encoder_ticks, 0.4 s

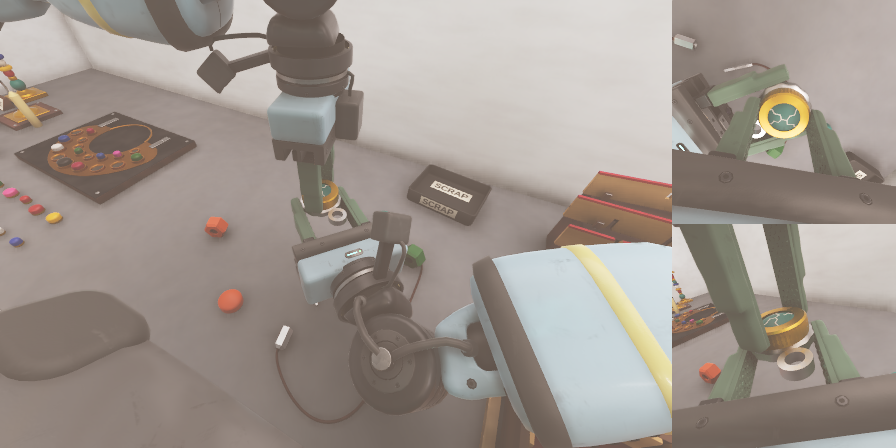R joints 142 0 -117 121 -12 -71 -58, 458 181 904, 65 76 0, 76 -65 1, 50. L joints 161 42 -104 113 116 -89 173, 456 179 933, 0 0 -100, 97 26 0, 44. Torso joints 252. Base. Head 28 47. Camera 231 37 1152, 60 32 -73, 47 -88 0
3659,2047,713,3421,1914,1238,1393,50,3874,2529,865,3339,3372,1036,4016,44,252,0,0,2048,2365,2582

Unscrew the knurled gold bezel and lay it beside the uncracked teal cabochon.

3657,2048,714,3422,1913,1235,1394,34,3872,2531,868,3339,3371,1034,3997,56,252,0,0,2048,2365,2581
